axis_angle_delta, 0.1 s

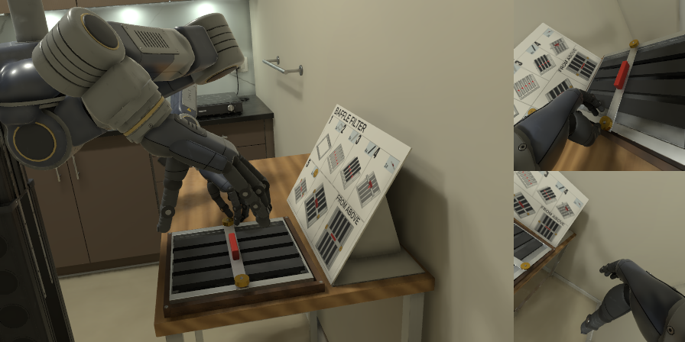R 330 -472 1137, 0 0 -100, 100 0 0, 96, tips 15 -12 123, 21 106 124, 4 106 125, -13 107 122, -28 104 102. L 383 -10 913, 7 -5 -100, -72 69 -8, 18, tips 4 -41 119, 24 -74 126, 6 -74 126, -10 -40 62, -22 -40 56. Base. Camera 317 -968 1370, 14 93 -34, 98 -17 -7

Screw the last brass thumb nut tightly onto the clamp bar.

right position: -0.1 0.0 0.0; rotation: 0.96 -0.29 0.05 0.1; thumb: 0.0 0.0 0.0
left position: -0.6 0.1 -0.4; rotation: 0.10 0.92 0.38 0.9; gripper: 6.9; thumb: 1.0 4.4 0.3; index: 0.0 -1.1 -0.1; middle: 0.1 -1.0 -0.1; ring: 0.0 -0.1 0.3; little: 0.1 0.1 0.3
base: 0.0 0.0 0.0
